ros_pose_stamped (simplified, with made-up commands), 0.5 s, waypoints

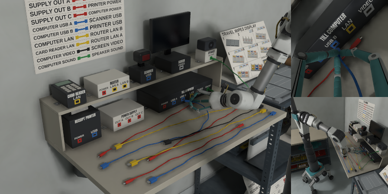R 479 -633 884, 81 -45 -37, -43 -5 -90, 4, tips 0 -8 199, 5 3 199, -11 0 199. Base. Camera 107 860 1621, 35 -84 -42, -93 -38 -1
pose: {position: {x: 0.4795, y: -0.6326, z: 0.8843}, orientation: {x: -0.507, y: 0.653, z: -0.518, w: 0.220}}
gripper: {position: 0.0040}
thumb: {thumb_x: 0.0000, thumb_y: -0.0082, thumb_z: 0.1993}
index: {index_x: 0.0055, index_y: 0.0031, index_z: 0.1993}
middle: {middle_x: -0.0107, middle_y: 0.0004, middle_z: 0.1994}
base: {forward: 0.0000, left: 0.0000, turn_left: 0.000}

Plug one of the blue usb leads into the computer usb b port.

pose: {position: {x: 0.4879, y: -0.6380, z: 0.8959}, orientation: {x: -0.552, y: 0.659, z: -0.490, w: 0.143}}
gripper: {position: 0.0000}
thumb: {thumb_x: 0.0000, thumb_y: -0.0049, thumb_z: 0.1983}
index: {index_x: 0.0036, index_y: 0.0011, index_z: 0.1985}
middle: {middle_x: -0.0038, middle_y: -0.0035, middle_z: 0.1969}
base: {forward: 0.0000, left: 0.0001, turn_left: 0.000}
